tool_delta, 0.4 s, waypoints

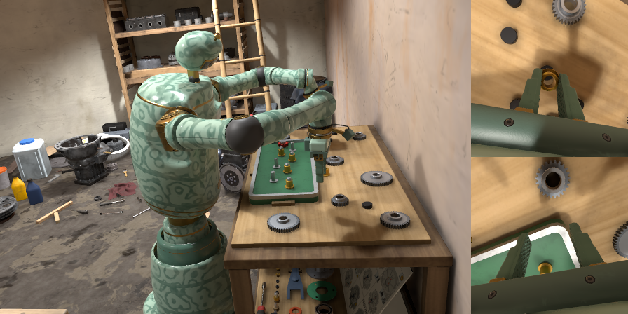R 199 517 1114, -2 100 1, -31 0 -95, 51. L 319 516 1609, 40 92 5, 12 0 -99, 21. Base. Camera 617, -4 36 93, 99 11 0

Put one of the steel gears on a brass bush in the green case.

R552517523500501512500 L420546461501499496479 B500500500
